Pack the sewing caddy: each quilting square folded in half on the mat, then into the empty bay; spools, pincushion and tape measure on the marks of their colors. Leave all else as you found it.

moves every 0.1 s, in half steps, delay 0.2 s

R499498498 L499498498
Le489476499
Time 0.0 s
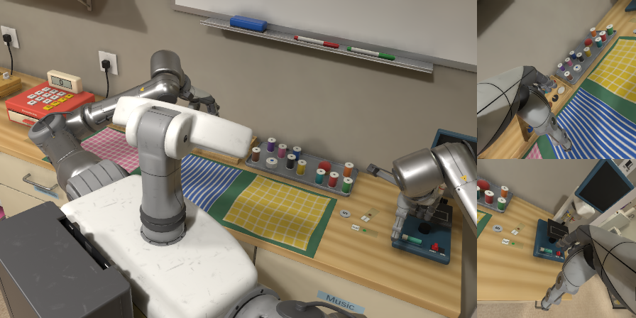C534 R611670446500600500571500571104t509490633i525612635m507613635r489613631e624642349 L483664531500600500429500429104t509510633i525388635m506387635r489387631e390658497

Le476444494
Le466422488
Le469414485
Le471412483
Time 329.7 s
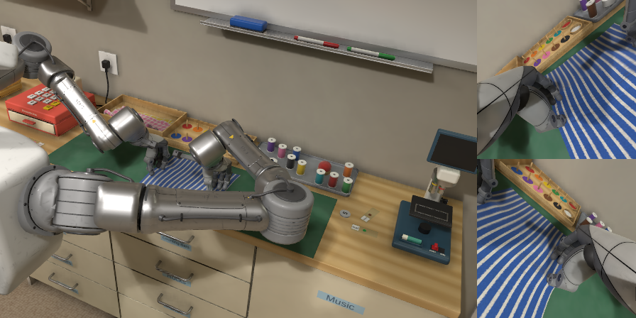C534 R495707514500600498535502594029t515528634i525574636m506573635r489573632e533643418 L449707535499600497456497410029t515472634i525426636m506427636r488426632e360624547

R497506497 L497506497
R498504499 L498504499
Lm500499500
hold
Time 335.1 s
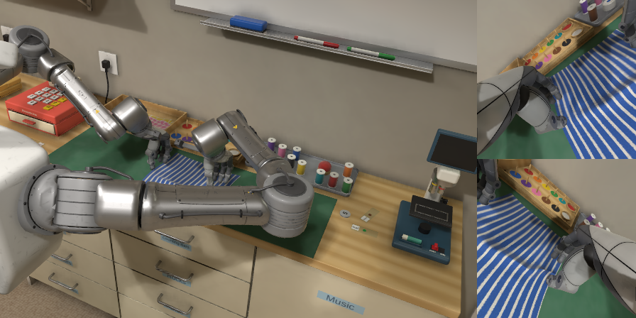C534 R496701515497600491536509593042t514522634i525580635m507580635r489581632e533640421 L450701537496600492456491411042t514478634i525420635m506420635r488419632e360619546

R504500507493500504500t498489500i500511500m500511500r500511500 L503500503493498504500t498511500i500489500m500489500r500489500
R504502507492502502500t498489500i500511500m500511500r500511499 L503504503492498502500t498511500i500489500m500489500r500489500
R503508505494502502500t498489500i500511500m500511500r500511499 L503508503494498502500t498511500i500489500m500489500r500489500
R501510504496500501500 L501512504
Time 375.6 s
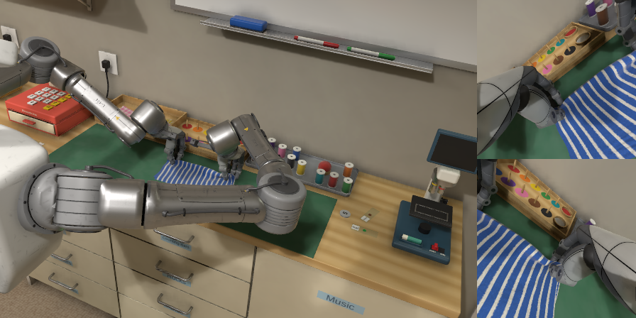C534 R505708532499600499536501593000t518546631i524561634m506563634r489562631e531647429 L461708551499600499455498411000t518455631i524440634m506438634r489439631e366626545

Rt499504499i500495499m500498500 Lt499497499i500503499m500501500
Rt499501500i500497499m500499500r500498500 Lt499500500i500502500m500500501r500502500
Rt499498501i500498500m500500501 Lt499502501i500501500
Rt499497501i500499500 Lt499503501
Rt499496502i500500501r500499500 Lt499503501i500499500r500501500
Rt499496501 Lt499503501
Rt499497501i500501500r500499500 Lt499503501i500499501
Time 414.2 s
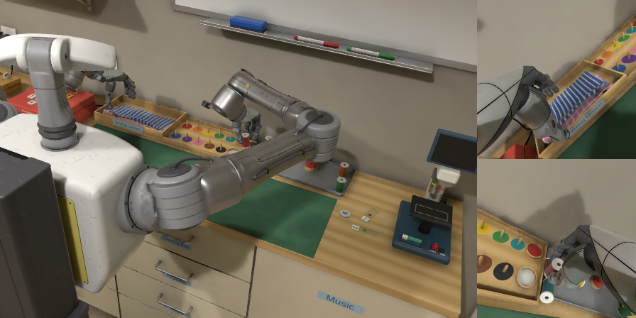C534 R517687568508599511557486581021t516532634i525568635m506570635r489563632e554629474 L408683602508599511440514421077t511496634i525403635m506402635r488402631e320602531

R549482520500482500500t500509498
R508494531502486501500t500509498m500496499
R453500541502490501500t500510498i499495499
R421500547t500511497i499494498m500495498
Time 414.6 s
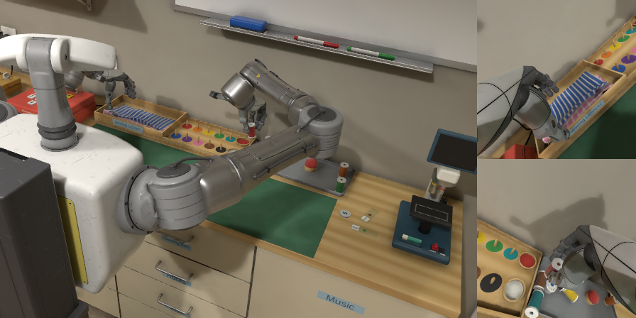C534 R522684573507599512549486586020t516532634i525568635m506570635r489563632e555628473 L409683602508599511440514421077t511496634i525403635m506402635r488402631e320602531

R417500546502496499500t500509498i499495499
R419500546t499507499i499496499m500496499
R423500545502498499500t499507498
R423500545500498500500t499508498
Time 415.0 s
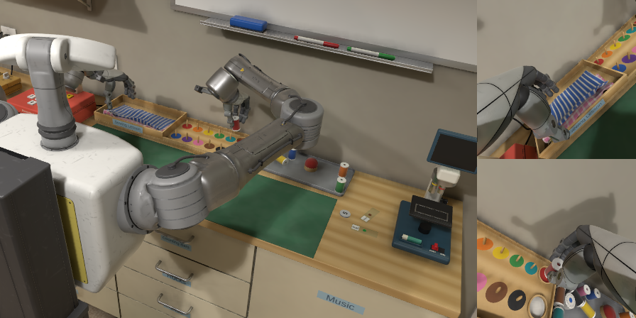C534 R505685584506599512546486588020t516532634i525567635m506570635r489563632e543629485 L408683602508599511440514421077t511496634i525403635m506402635r488402631e320602531

R421502545500498500500t499507498i500497499
R421502545502498499500t499506498
R423502545t499505499i500498500m500497499
R423502545t499505499
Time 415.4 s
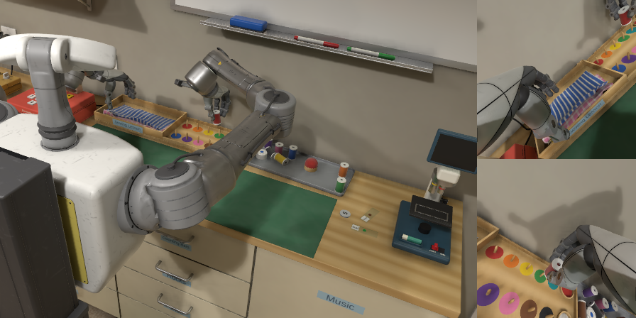C534 R488685595506599511545487589021t515532634i525567635m506570635r489563632e527629496 L408683602508599511440514421077t511496634i525403635m506402635r488402631e320602531

R425504544t499507498i499497499
R431516543t499507499
R439524536t499505499i499498499
R457526526t499505499
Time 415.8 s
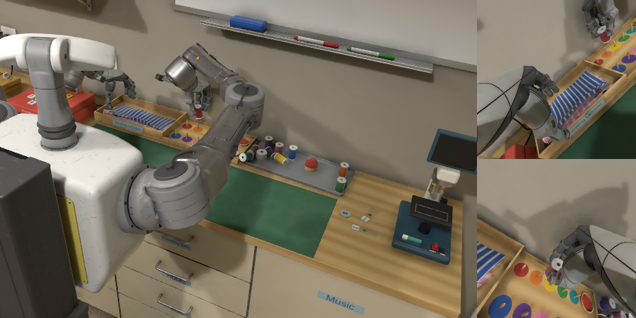C534 R470688606506599511545487589021t515532634i525567635m506570635r489563632e508631504 L408683602508599511440514421077t511496634i525403635m506402635r488402631e320602531

R473520515t499505499
R489512505t499505499i500499500
Rt499504499m500498499
Rt499504499
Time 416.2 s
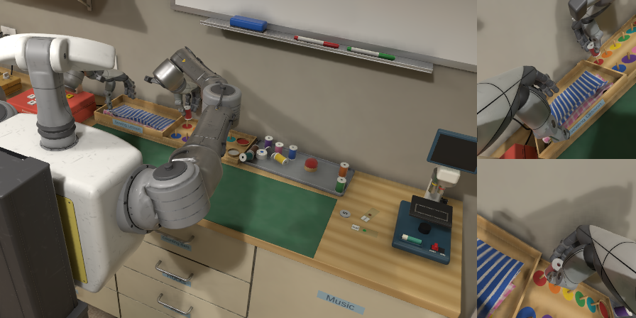C534 R464692609506599512544487589021t515531634i525568635m506570635r489563632e498634507 L408683602508599511440514421077t511496634i525403635m506402635r488402631e320602531

Rt499504499
Rt499504499
Rt499504499
Rt499504499
R505496495t498504499
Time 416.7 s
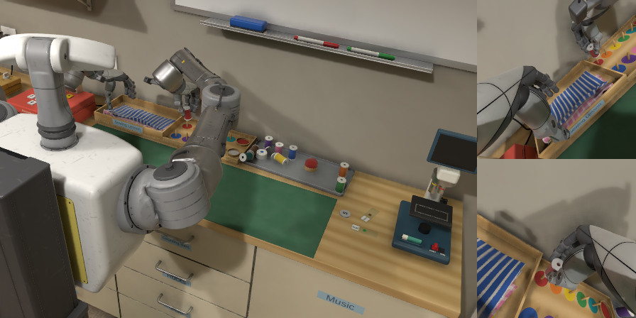C534 R465692609506599512544486588021t515531634i525568636m506570635r489563632e498634507 L408683602508599511440514421077t511496634i525403635m506402635r488402631e320602531

Rt498504499
Rt498504499
Rt498504499
R499498498t498504499
R501498498501500502500t498504499
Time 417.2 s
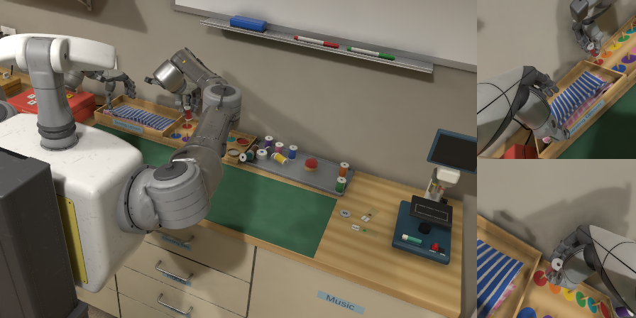C534 R465692609506599512544486588021t515531634i525568636m506570635r489563632e498634506 L408683602508599511440514421077t511496634i525403635m506402635r488402631e320602531

R501498498502500506500t498504499
R503498497503500512500t498504499
R505498497504500515500t498504499
R505498497504500515500t498504499e521520494
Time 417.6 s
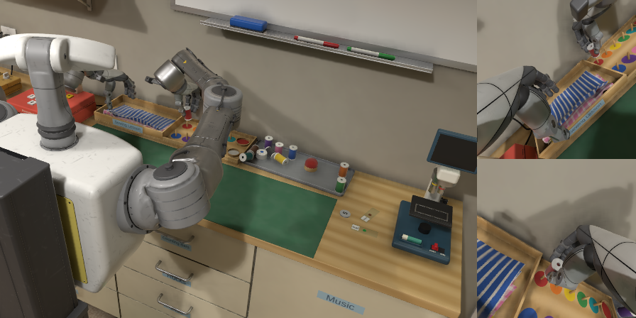C534 R465693610501599514545488588021t515531634i525568636m506570635r489563632e500634506 L408683602508599511440514421077t511496634i525403635m506402635r488402631e320602531

R503500497504500514500t498504499
R501500496t498504499
R501496498501500504500t498504499
Rt498504499
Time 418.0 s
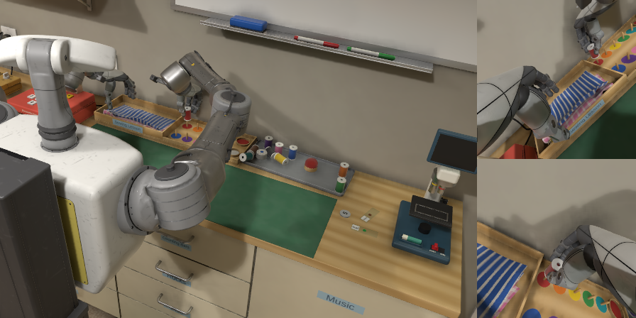C534 R465693610493599515546489588021t515531634i525568636m506570635r489563632e505637505 L408683602508599511440514421077t511496634i525403635m506402635r488402631e320602531

Rt498504499
Rt498504499
R501500496t498504499
R500504494t498504499
R500508494t498504499
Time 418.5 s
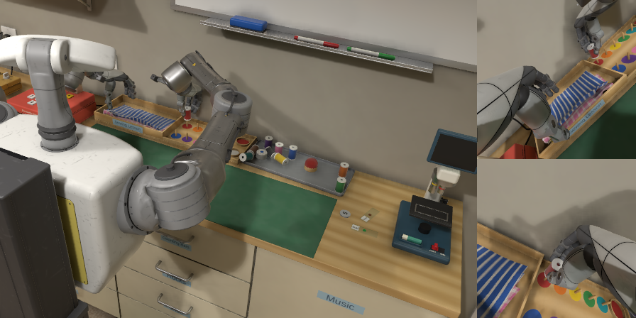C534 R465693610492599515546490588021t515531634i525568636m506570635r489563632e505637505 L408683602508599511440514421077t511496634i525403635m506402635r488402631e320602531

R501508496t498504498
R501508496t498504498
R501508496t498504499
R501508496t498506499i500498499
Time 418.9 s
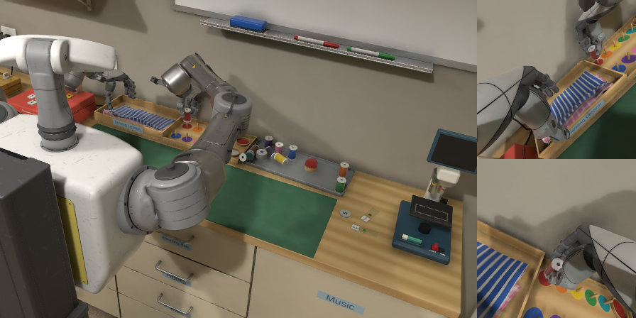C534 R465695609492599515546490588021t515531634i525568636m506570635r489563632e505638505 L408683602508599511440514421077t511496634i525403635m506402635r488402631e320602531

R501508498t498508499i500496499m501497499
R501508498t498508498
R501508498t498508498m500496499
R501508496t498506498i499498499
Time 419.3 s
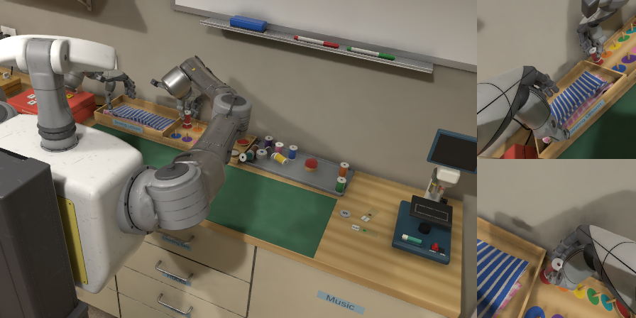C534 R465697609493599515546490588021t515532634i525567635m507570635r489563632e505640505 L408683602508599511440514421077t511496634i525403635m506402635r488402631e320602531

R501508496t498505499
R499508496t498505499m500497499
R499508496t498505499i500498500
R501506496t498506499
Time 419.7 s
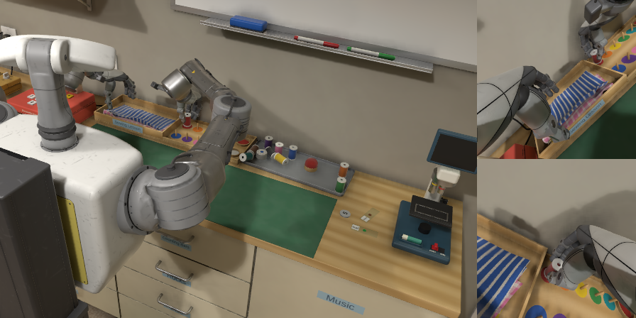C534 R465700609493599515546490588021t515531634i525567635m506570635r489563632e504641505 L408683602508599511440514421077t511496634i525403635m506402635r488402631e320602531

Rt498506499
Rt498505499
Rt498504499
Rt498504499i499499500
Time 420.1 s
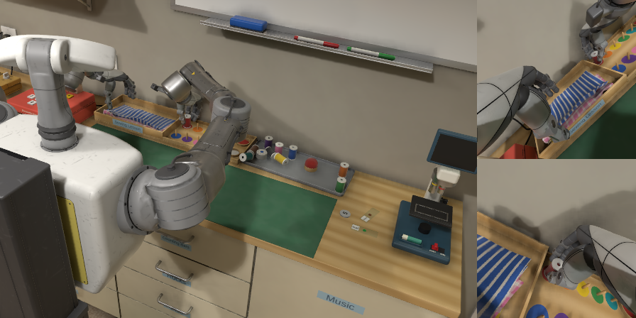C534 R465701609493599515546490588021t515532634i525568636m506570635r489563632e504641505 L408683602508599511440514421077t511496634i525403635m506402635r488402631e320602531

Rt499502500i500499500m500499500
Rt500501500i501500500m500500501
Rt500499500i501500500m500501500r500501500
Ri500501500
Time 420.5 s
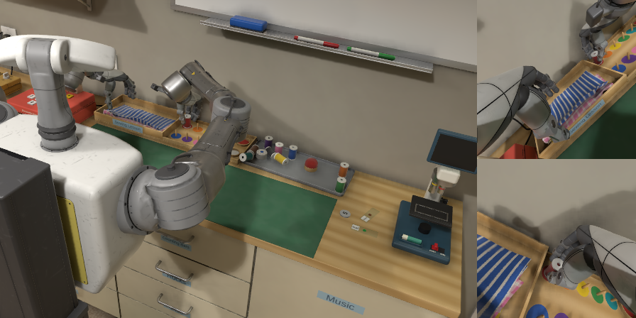C534 R465701609493599515546490588022t515531635i526568636m506571636r489563632e504641505 L408683602508599511440514421077t511496634i525403635m506402635r488402631e320602531

Rt500499500i499501500m500501499r500502500
Rt500499500i499502500m500501500r500502500
Rt499495500i500505500m500505500r500506500
Rt499493500i500509500m500507500r500510500
Ri500507500m500505500r500510500
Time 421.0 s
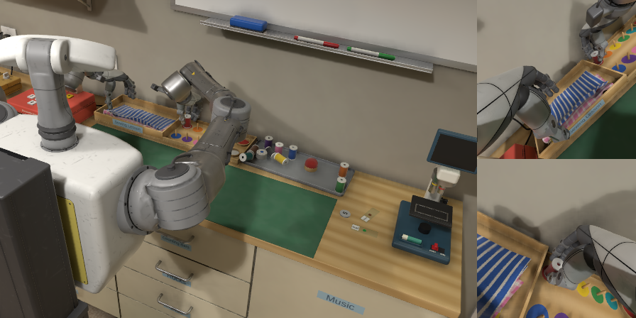C534 R465701609493599515546490588025t515530635i525570636m506572636r489565632e504641505 L408683602508599511440514421077t511496634i525403635m506402635r488402631e320602531

Rr500509500
Rm500501500
hold
hold
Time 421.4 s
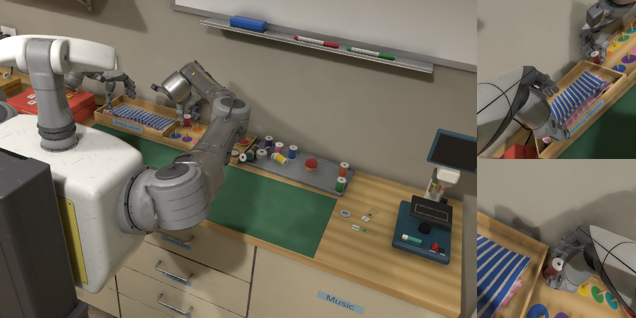C534 R465701609493599515546490588038t514523635i525578636m506577635r489578632e504641505 L408683602508599511440514421077t511496634i525403635m506402635r488402631e320602531

Rt500501500m500502500
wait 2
R501482498
R503464497
R510444489499500496500
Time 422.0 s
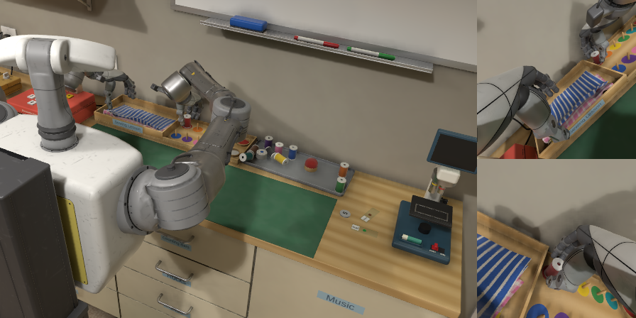C534 R465700609493599515546490588037t514524635i525578636m506577635r489579632e505641505 L408683602508599511440514421077t511496634i525403635m506402635r488402631e320602531

R519434478500500492500m501503500
R537442459499500488500m500501500
R555458442498502486500m500499500e564476477
R566474435497502490500
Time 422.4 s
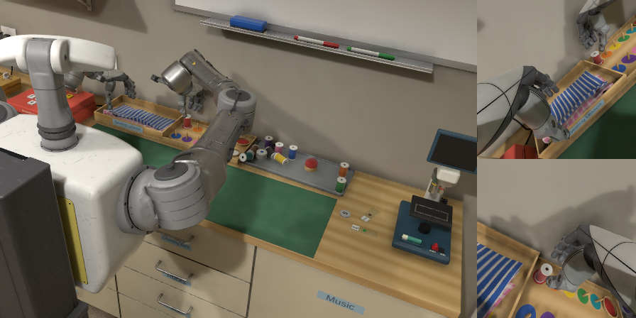C534 R471687603499599516546486588038t514524635i525578636m507579635r489579632e511633503 L408683602508599511440514421077t511496634i525403635m506402635r488402631e320602531

R572486436497502495500
R577492439495502495500
R578492441
R580492442497502497500
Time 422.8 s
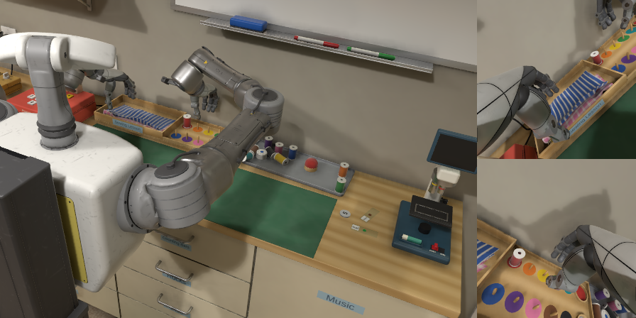C534 R486684591504599514546485587037t514524635i525578636m506578635r489579632e528629496 L408683602508599511440514421077t511496634i525403635m506402635r488402631e320602531

R582494444
R583496447498502499500
R586496449496502499500
R586496449496502499500
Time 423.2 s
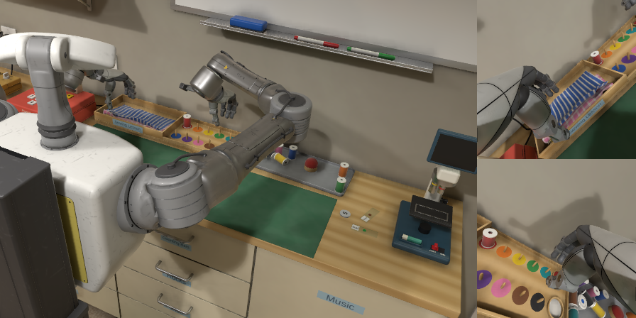C534 R502684581506599514547485587037t514524635i525578636m506578635r489579632e544627485 L408683602508599511440514421077t511496634i525403635m506402635r488402631e320602531

R584496449498502499500e555504442
R584498449
R586500451500502500500
R586498451500504500500
